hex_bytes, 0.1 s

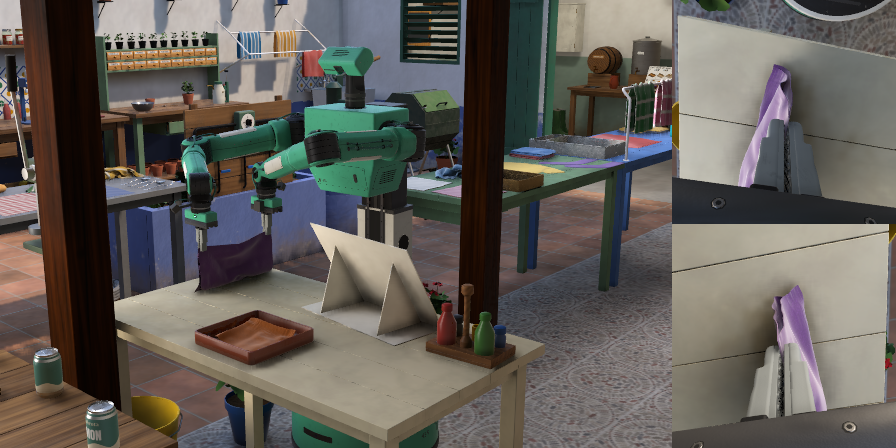R -437 732 2700, 0 100 2, -74 -1 68, 2. L -243 733 2907, 0 100 1, 74 1 -67, 2. Base. Camera 887, 0 24 97, 100 1 0

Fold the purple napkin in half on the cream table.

8007AA8337F67FD801F2D80485783281E7F8800FFF800800800
